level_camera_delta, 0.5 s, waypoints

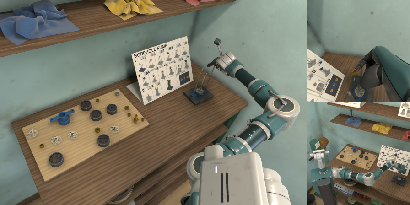R 394 637 928, -36 77 53, 83 -1 56, 5, tips 16 31 124, 16 59 126, 6 44 66, -10 42 59, -21 41 53. Base. Camera 886, 8 72 69, 99 -12 0

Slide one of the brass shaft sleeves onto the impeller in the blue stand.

R502626501500501500495t500505499i501495499m500500500r500500500l500500500 B500500500
